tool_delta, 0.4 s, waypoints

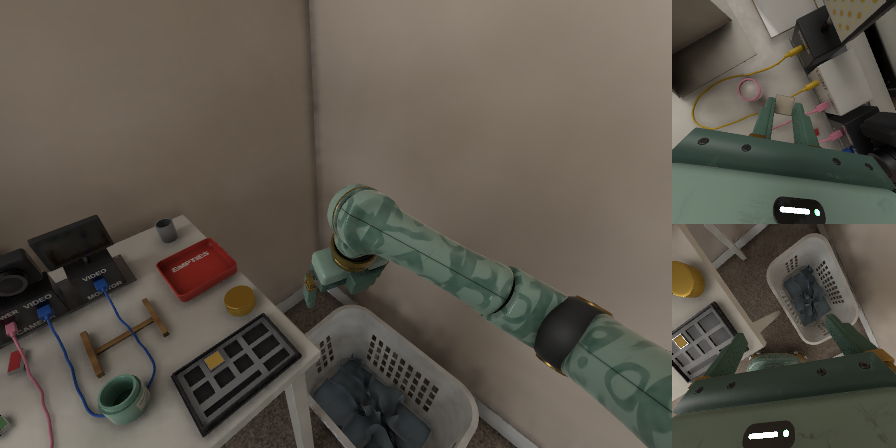R 9 447 374, -12 96 25, 91 0 42, 110. L -599 420 200, -45 89 -7, -9 3 100, 25. Base. Camera 541, 0 62 78, 100 0 0

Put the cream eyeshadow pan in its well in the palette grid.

R500500500 L437504468482503547475 B500500500
